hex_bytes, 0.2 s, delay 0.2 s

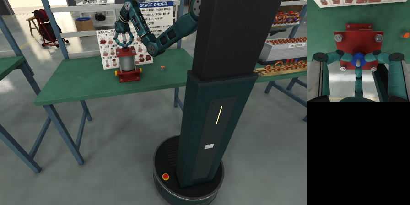R -201 328 1035, -2 100 2, 95 2 -31, 32, tips 0 -25 136, 21 12 135, -20 12 136. Base. Camera 1328, -2 62 79, 100 3 0

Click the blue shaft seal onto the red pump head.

7FD80282C800800800E22800800800800800800800800800800800800
